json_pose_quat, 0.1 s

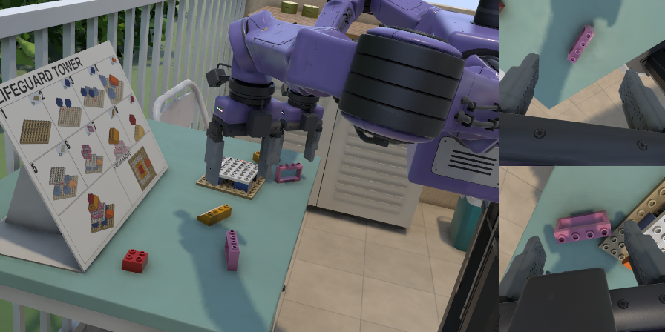R 353 -131 63, 0 0 -100, 71 71 0, 86. L 389 230 161, 0 0 -100, -71 -70 0, 86. Base. Camera 221 988 515, 18 -90 -40, -96 -26 14
{"right": {"position": [0.353, -0.131, 0.063], "rotation": [0.001, -0.384, -0.924, 0.001], "gripper": 0.086}, "left": {"position": [0.389, 0.230, 0.161], "rotation": [0.002, 0.922, -0.387, -0.001], "gripper": 0.086}, "base": [0.000, 0.000, 0.000]}

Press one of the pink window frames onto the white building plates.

{"right": {"position": [0.353, -0.131, 0.038], "rotation": [0.001, -0.384, -0.923, 0.001]}}
